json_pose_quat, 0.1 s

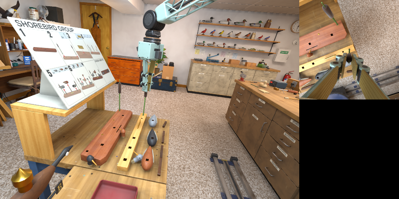R 913 -582 1006, 3 0 -100, -48 -88 -2, 17. Camera 780 215 1254, 12 -92 -37, -98 -17 9
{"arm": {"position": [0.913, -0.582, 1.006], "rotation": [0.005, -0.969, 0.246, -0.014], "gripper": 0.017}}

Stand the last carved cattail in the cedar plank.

{"arm": {"position": [0.913, -0.582, 1.012], "rotation": [0.005, -0.969, 0.246, -0.015], "gripper": 0.000}}
